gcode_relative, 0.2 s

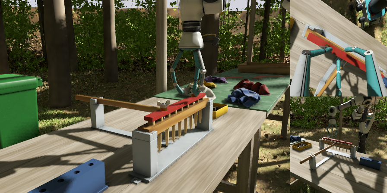R 218 -591 194, -1 0 -100, 77 64 -1, 50, tips 0 -32 200, 26 16 199, -27 15 199. Base. Camera 636 206 369, -29 -93 -21, -95 30 -1

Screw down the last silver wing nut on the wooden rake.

G91 G1 X0.6 Y-12.1 Z-0.3 A0.0 B0.2 C3.2 S47.1
M100 (thumb) 0.0 1.3 -0.7
